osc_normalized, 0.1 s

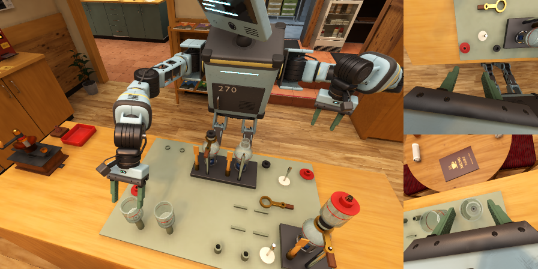R 770 -262 197, 51 0 -86, 0 -100 0, 74. L 372 333 290, 0 0 -100, -27 -96 0, 52. Base. Camera 1006 38 750, -71 -18 -68, -24 97 -1

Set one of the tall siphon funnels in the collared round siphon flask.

[-0.004, -0.003, -0.044, 0.000, 0.000, 0.000, -0.35, 0.000, 0.000, 0.000, 0.000, 0.000, 0.000, 0.05, 0.000, 0.000, 0.000]
